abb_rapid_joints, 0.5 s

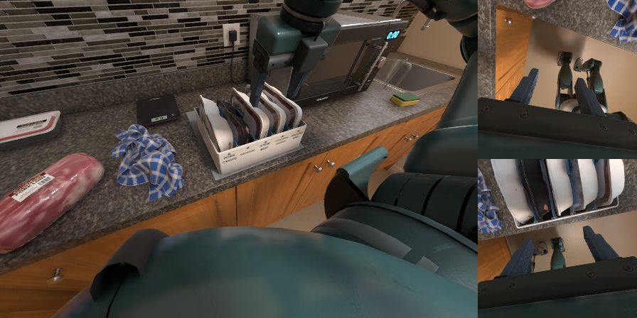R joints 136 65 -96 129 -67 100 68, 332 -246 1155, 27 -2 -96, -6 -100 0, 80. L joints 149 63 -108 120 130 -106 59, 298 258 1183, 1 0 -100, 0 -100 0, 59. Torso joints 383. Base. Head -29 49. Camera 98 -37 1308, 58 -32 -75, -48 -88 0
T_ROB_R: MoveAbsJ [136.1,65.0,-95.6,128.6,-66.5,100.0,68.2], vmax, fine, tool0;
T_ROB_R: g_MoveTo 80.0;
T_ROB_L: MoveAbsJ [148.6,62.5,-107.8,119.9,130.1,-106.4,59.0], vmax, fine, tool0;
T_ROB_L: g_MoveTo 59.4;
Set_torso [382.6];
Set_base [0.0,0.0,0.0];
Set_head [-28.6,48.8];

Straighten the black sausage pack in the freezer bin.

Stop;
